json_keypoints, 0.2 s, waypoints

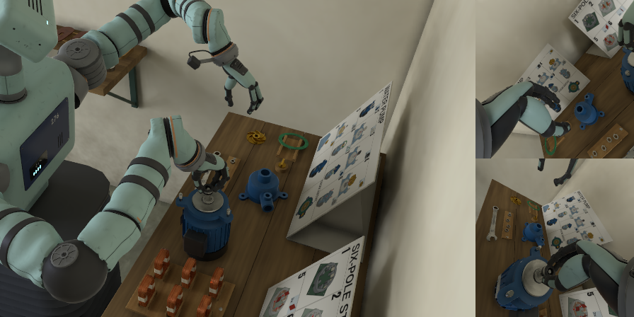R 468 22 196, -2 -1 -100, 76 65 -2, 17, tips 13 24 104, 20 53 105, 5 53 105. L 481 243 267, 0 1 -100, -99 14 0, 38, tips 13 -14 104, 20 -65 105, 6 -65 105. Base. Camera 651 -682 938, -13 73 -67, 97 24 8
{"right": {"points": [470.8, 23.2, 315.7, 454.4, 10.0, 196.2, 482.0, 34.0, 195.3], "thumb": [12.8, 24.0, 104.4], "index": [20.0, 53.5, 104.9], "middle": [4.8, 52.9, 105.1]}, "left": {"points": [480.9, 242.4, 386.8, 452.5, 247.1, 266.8, 509.9, 239.2, 266.9], "thumb": [12.6, -14.1, 104.2], "index": [19.7, -64.8, 105.2], "middle": [5.5, -64.6, 105.1]}, "base": [0.0, 0.0, 0.000]}

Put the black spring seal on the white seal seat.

{"right": {"points": [472.0, 24.1, 312.2, 461.1, 15.8, 192.5, 477.7, 30.1, 192.0], "thumb": [13.8, 36.8, 101.0], "index": [18.8, 46.8, 102.8], "middle": [4.6, 47.2, 102.7]}, "left": {"points": [481.2, 242.6, 386.6, 452.9, 247.2, 266.6, 510.0, 239.3, 266.7], "thumb": [12.7, -13.5, 104.2], "index": [19.6, -64.9, 105.2], "middle": [5.8, -64.9, 105.3]}, "base": [-0.1, 0.1, 0.000]}
